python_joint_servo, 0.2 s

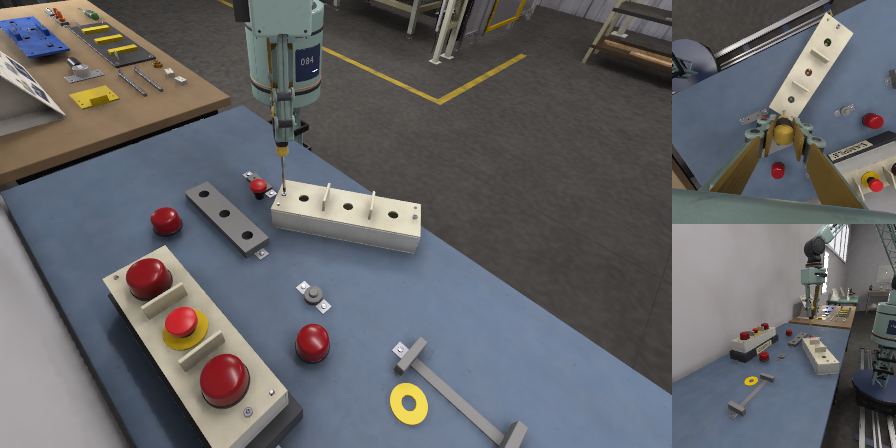R joints 42 40 93 0 47 81, 651 -549 237, 0 0 -100, 84 -54 0, 31. Torso joints 226. Base. Camera 1085 -895 569, -43 53 -74, 72 69 8
arm.servo_j([0.725, 0.698, 1.620, 0.004, 0.820, 1.410])
arm.gripper.move(0.031)
torso.move(0.226)
base.move(0.000, 0.000, 0.000)

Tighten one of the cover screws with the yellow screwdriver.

arm.servo_j([0.725, 0.698, 1.622, 0.005, 0.821, 1.068])
arm.gripper.move(0.020)
